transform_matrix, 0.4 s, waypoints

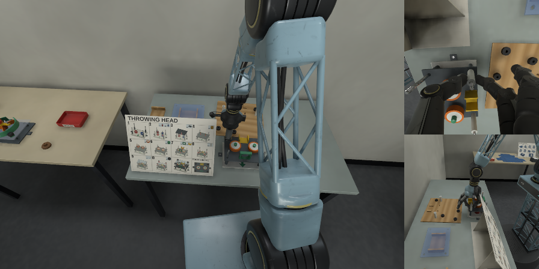R 609 -15 935, 4 0 -100, 96 -29 4, 12, tips 0 -20 175, 30 94 176, 0 16 178, -30 94 176. Base. Camera 15 194 1713, 61 -8 -79, -12 -99 0
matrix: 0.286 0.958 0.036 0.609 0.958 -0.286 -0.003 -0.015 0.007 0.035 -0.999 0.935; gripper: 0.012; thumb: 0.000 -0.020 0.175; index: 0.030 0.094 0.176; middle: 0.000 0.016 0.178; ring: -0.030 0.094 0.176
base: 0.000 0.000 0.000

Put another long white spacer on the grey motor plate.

matrix: 0.285 0.958 0.037 0.610 0.958 -0.285 -0.003 -0.016 0.007 0.036 -0.999 0.935; thumb: 0.000 -0.021 0.175; index: 0.030 0.095 0.176
